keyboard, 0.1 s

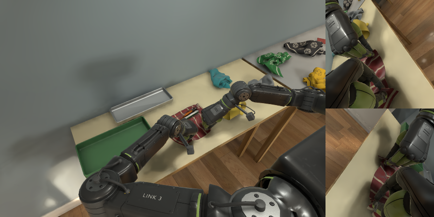R 191 713 533, -7 99 15, -90 0 -43, 0, tips 15 38 123, 17 53 123, 7 45 63, -10 43 56, -22 42 51. L 86 715 470, -9 99 13, -82 0 -57, 0, tips 16 -40 123, 17 -55 124, 6 -45 62, -10 -43 56, -22 -42 51. Base. Camera 1515, -2 74 68, 100 2 0

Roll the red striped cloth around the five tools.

R> a1 r6 w2 thumb 0 -2 1 index 0 3 1 ring 0 0 1 L> a1 r6 w2 thumb 0 4 1 index -1 -3 1
